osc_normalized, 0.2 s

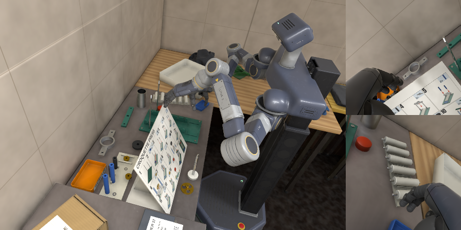R 372 -210 876, 0 0 -100, 91 -42 -1, 71, tips 15 4 124, 24 90 126, 6 89 125, -10 40 66, -22 39 59. L 437 229 1142, 0 0 -100, -100 0 0, 96, tips 15 12 123, 21 -106 124, 4 -106 125, -13 -107 122, -28 -104 102. Base. Camera 343 1035 1744, 12 -77 -63, -97 -23 10

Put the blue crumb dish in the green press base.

[-0.022, -0.191, 0.026, 0.000, -0.006, -0.001, -0.46, 0.000, 0.000, 0.000, 0.000, 0.000, 0.000, 0.000, 0.000, 0.000, 0.000, 0.000, 0.000, 0.000, 0.000, 0.000, 0.000, 0.000, 0.000, 0.000, 0.000, 0.000, -1.00, 0.000, 0.000, 0.000, 0.000, 0.000, 0.000, 0.000, 0.000, 0.000, 0.000, 0.000, 0.000, 0.000, 0.000, 0.000, 0.000, 0.000, 0.000]
